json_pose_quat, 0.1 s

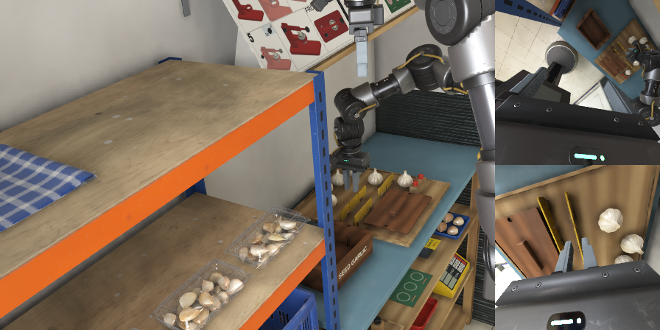R 592 -384 941, 0 0 -100, 99 -11 0, 18. L 426 -42 1463, 0 0 -100, 34 -94 0, 110. Base. Camera 53 1015 1811, 49 -75 -45, -86 -49 -12
{"right": {"position": [0.592, -0.384, 0.941], "rotation": [0.003, 0.743, 0.669, 0.000], "gripper": 0.018}, "left": {"position": [0.426, -0.042, 1.463], "rotation": [0.000, 0.985, 0.173, 0.000], "gripper": 0.110}, "base": [0.000, 0.000, 0.000]}

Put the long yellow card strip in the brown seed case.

{"right": {"position": [0.591, -0.383, 0.934]}, "left": {"position": [0.426, -0.043, 1.463]}}
